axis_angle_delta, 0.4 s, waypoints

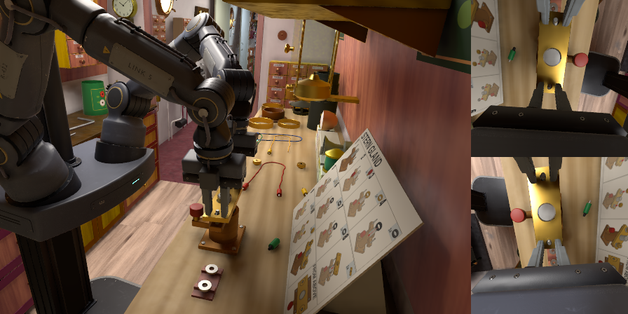R 533 -136 117, 0 14 -99, 99 15 2, 21. L 514 -16 117, 5 -12 -99, -99 -15 -3, 21. Base. Camera 750 -629 453, -32 87 -38, 93 36 4

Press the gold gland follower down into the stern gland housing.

right position: -0.4 0.0 -2.3; rotation: 0.03 1.00 -0.04 2.3; gripper: 2.1
left position: -0.2 0.1 -2.4; rotation: -0.02 1.00 -0.09 2.4; gripper: 2.1
base: 0.0 0.0 0.0
